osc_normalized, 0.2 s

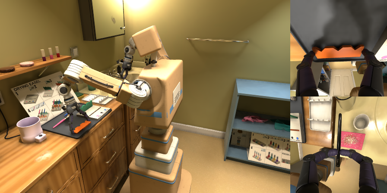R 384 -251 148, 18 25 -95, 4 -97 -25, 3, tips 0 -10 130, 0 10 130. L 399 282 25, -31 0 -95, -1 -100 0, 126, tips 0 71 146, 0 -73 146. Base. Camera -317 1038 640, 34 -85 -41, -93 -36 -1

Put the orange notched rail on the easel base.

[0.000, 0.000, 0.000, 0.000, 0.000, 0.000, 1.00, 0.000, 0.000, 0.000, 0.000, 0.000, 0.000, 0.003, -0.002, 0.125, 0.002, -0.007, 0.000, -0.78, 0.000, 0.000, 0.000, 0.000, 0.000, 0.000, 0.000, 0.000, 0.000]
